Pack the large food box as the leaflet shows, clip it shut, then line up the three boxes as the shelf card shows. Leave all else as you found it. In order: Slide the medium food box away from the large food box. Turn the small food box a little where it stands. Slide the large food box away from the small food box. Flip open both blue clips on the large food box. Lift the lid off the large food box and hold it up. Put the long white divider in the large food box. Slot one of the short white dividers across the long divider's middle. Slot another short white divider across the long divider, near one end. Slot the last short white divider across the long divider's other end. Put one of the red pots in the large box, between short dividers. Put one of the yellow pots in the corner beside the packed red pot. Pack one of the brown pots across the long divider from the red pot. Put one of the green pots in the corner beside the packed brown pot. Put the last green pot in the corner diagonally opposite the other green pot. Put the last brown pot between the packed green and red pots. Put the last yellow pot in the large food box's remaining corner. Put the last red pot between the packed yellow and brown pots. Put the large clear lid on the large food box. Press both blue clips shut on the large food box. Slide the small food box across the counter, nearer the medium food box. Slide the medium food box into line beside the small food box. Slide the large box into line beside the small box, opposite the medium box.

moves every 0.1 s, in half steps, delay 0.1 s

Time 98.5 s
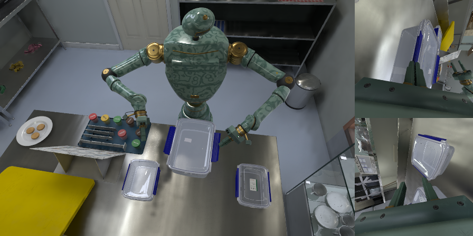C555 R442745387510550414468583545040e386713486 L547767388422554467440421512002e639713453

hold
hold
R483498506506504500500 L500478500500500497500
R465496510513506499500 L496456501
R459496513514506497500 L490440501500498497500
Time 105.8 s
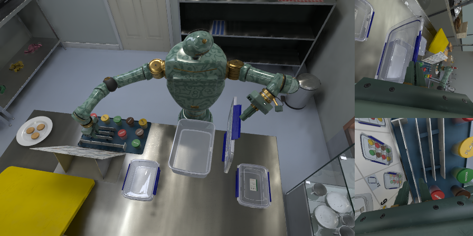C555 R361773414501600500516500599021e383729481 L563696385431564466429431513002e638708444

R500588494499500501500
R499566499
R500538500
R501514501499500501482
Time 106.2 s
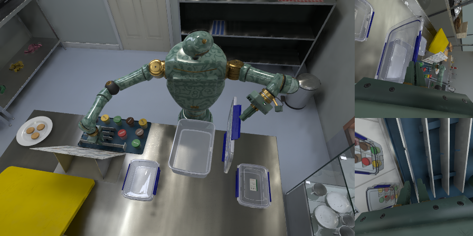C555 R360793412500600500516500599018e384736481 L563696385431564466429431513002e638708444

hold
hold
hold
hold
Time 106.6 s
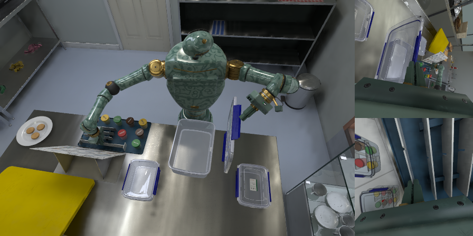C555 R361795412500600500517500599002e384736481 L563696385431564466429431513002e638708444

R499492501
R499450501500500500500
R500402500
R501380501
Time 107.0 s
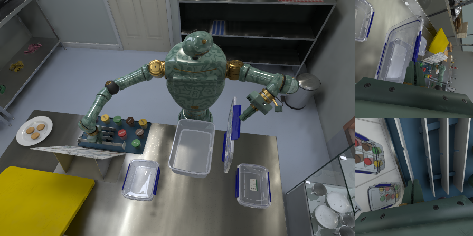C555 R360787412500600500517501599002e384735481 L563696385431564466429431513002e638708444

R506380503
R523402500501496499500
R545424497501490499500
R575454495500484500500
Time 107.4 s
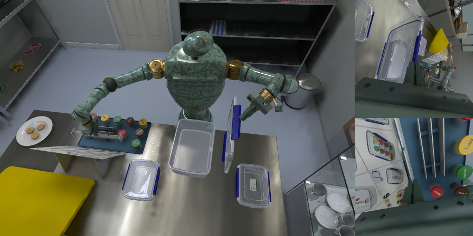C555 R364764412500600499514501599002e383727480 L563696385431564466429431513002e638708444

R599480494500482500500
R615492492501478499500
R622496491501476499500
R622498491501476499500
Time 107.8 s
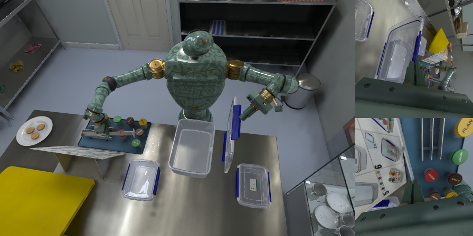C555 R386759410499600499499501600002e383726480 L563696385431564466429431513002e638708444

R620500492501476499500
R623500492500476497500
R623500492500476497500
R623498492501476499500
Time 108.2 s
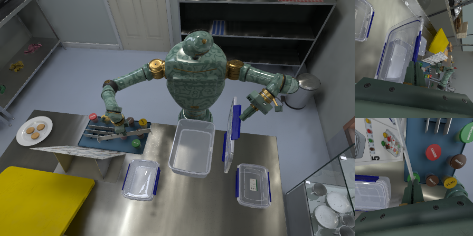C555 R412760408499600500481500598002e386726473 L563696385431564466429431513002e638708444

R623498492501476499500
R622498491500478497500
R620498492499478499500
R622500494500476500500
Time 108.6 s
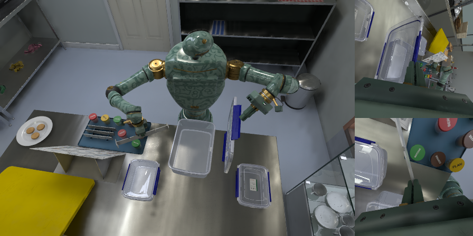C555 R439759405500600500465500594002e393726460 L563696385431564466429431513002e638708444

R623498492500476500500e565504429
R620498492500478497500
R617500492500478497500
R619498494499476499500
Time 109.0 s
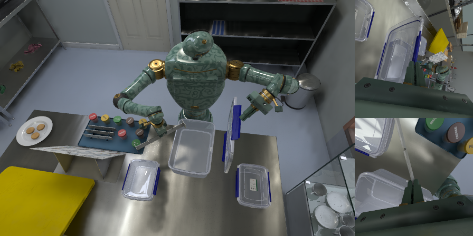C555 R466760403500600500448500586002e407726444 L563696385431564466429431513002e638709444

R620498492499476499500e593502446
R622498491499476499500e602506451
R612498492499478499500e597506461
R568500497499488499500
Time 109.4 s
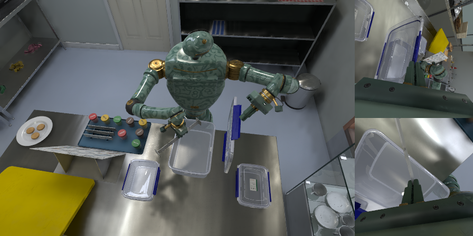C555 R492759400500600500434499575002e427725431 L563696385431564466429431513002e638708444

R523500500499496499500
R499498501
hold
hold
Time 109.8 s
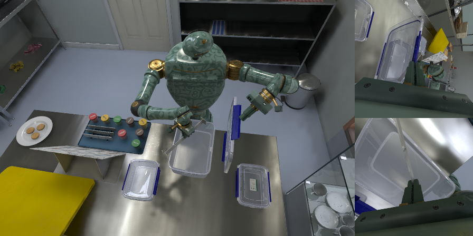C555 R498759400500600500431500572002e435726429 L563696385431564466429431513002e638709444

hold
hold
hold
R521502493500494500500
R542506486500486500500
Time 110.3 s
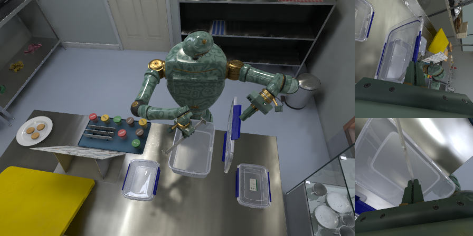C555 R498759400500600500431500572002e435726429 L563696385431564466429431513002e638709444

R551506483500482500500
R545508483500484500500
R525524491
R507540499499496499500
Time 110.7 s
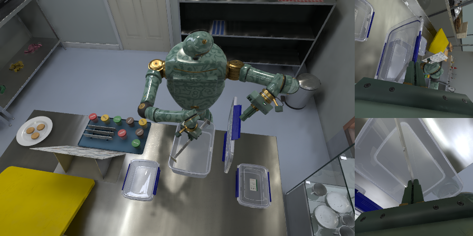C555 R508761396500600501423499564002e446727426 L563696385431564466429431513002e638708444

R501548501499496499500e504552507
R500548500500494500500
R499548501499480501500
R499544501497464500500e501540510
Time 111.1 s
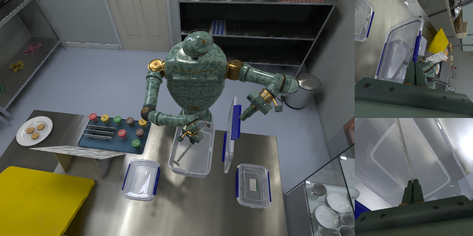C555 R509772396500600501421499561002e447737427 L563696385431564466429431513002e638708444

R500542503500456500500e501534510
R500540503500456500500e504538510
R501540501500464500500
R500538500500472500500
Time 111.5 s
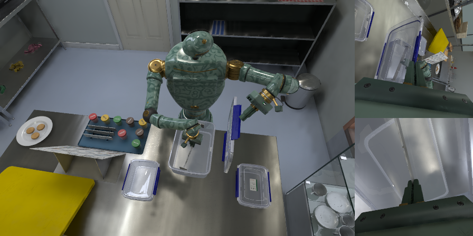C555 R509781396500600501406500534002e448746430 L563696385431564466429431513002e638709444

R499536501499484499500
R499536501
R499534501
R499530501
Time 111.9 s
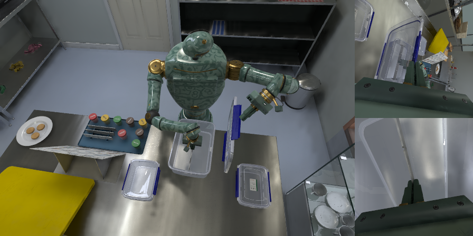C555 R509790396500600500402500520002e450754433 L563696385431564466429431513002e638709444

R501520501
R501508501500500500514
hold
R499498501
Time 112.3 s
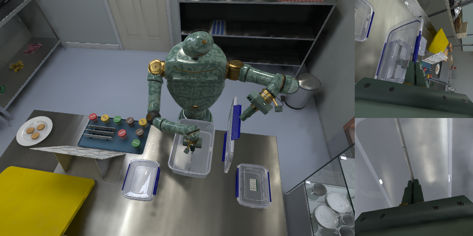C555 R509795396500600500402500521014e450758434 L563696385431564466429431513002e638709444

hold
hold
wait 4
R501498501
hold
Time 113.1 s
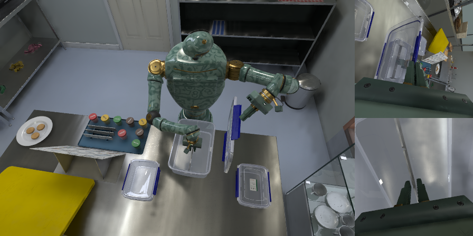C555 R508795396500600500402500521016e450758434 L563696385431564466429431513002e638709444

hold
hold
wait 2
R499448501
R499396501
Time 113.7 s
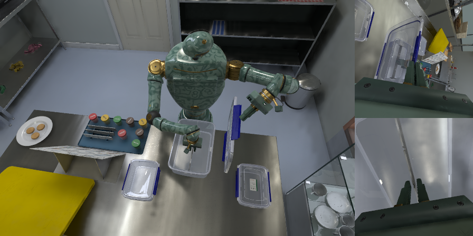C555 R509794396500600501402500521016e450757434 L563696385431564466429431513002e638709444

R499378501
R497382503
R480398506501506501500
R456422510501514501505
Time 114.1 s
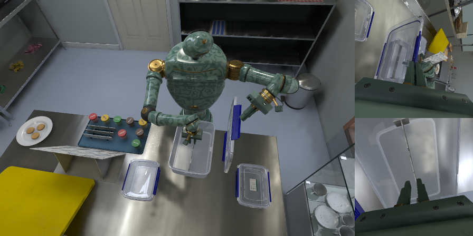C555 R508768396500600500402500521016e447737427 L563696385431564466429431513002e638709444

R427452515501522499500
R401478520501530499504
R388492525500534500500
R381498526501536501504
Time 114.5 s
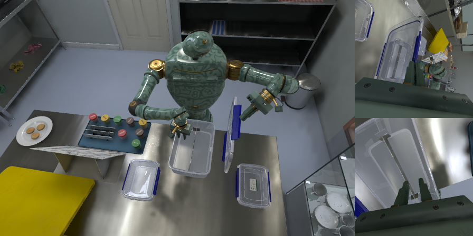C555 R490759399500600499408501539025e432726430 L563696385431564466429431513002e638709444

R383498525503536500500
R381498523503536500504
R380500525501536501500e413498568
R379500526501536501504e417500575
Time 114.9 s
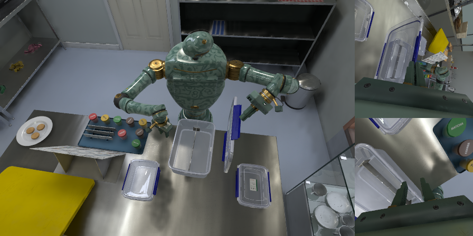C555 R465759405500600500422501562033e409723442 L563696385431564466429431513002e638709444

R380498525501536501500e427498580
R381498526501536501504
R381500526501536501500
R380500525501538501504 L500500503500500500500
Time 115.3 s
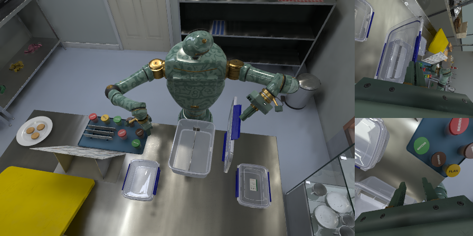C555 R439759411500600500442500581041e393723460 L563696385431564465429431513002e638708444

R381500523500538500500
R381500526500536500504
R381498526501536501500
R383498525501536501504
